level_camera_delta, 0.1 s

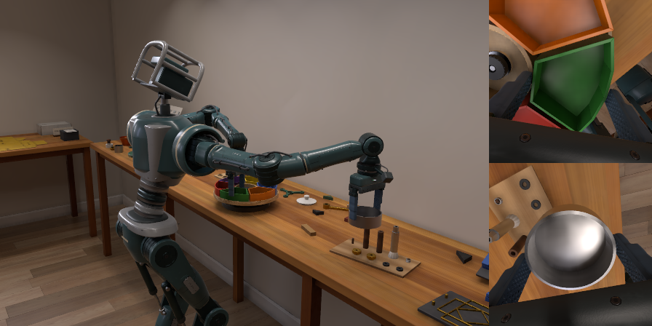R 367 482 1285, 0 100 1, -82 0 -58, 97. L -29 574 1784, 0 100 1, -41 1 -91, 90. Base. Camera 1530, 0 25 97, 100 0 0

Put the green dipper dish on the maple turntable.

R500500500500500500490 L500501500500500500510 B500500500
